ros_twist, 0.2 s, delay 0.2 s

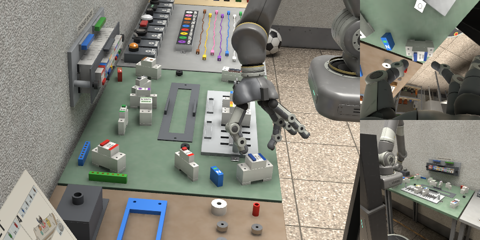R 311 208 108, -15 29 -95, -90 -43 1, 57, tips 0 -41 175, 30 125 157, 0 39 178, -30 124 157. Camera 417 1530 837, 7 -89 -45, -100 -9 4

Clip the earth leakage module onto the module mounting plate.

twist: {linear: {x: 0.005, y: -0.002, z: -0.042}, angular: {x: 0.00, y: 0.00, z: 0.00}}
gripper: {position: 0.058}
thumb: {thumb_x: 0.000, thumb_y: 0.000, thumb_z: 0.000}
index: {index_x: 0.000, index_y: 0.000, index_z: 0.000}
middle: {middle_x: 0.000, middle_y: 0.000, middle_z: 0.000}
ring: {ring_x: 0.000, ring_y: 0.000, ring_z: 0.000}
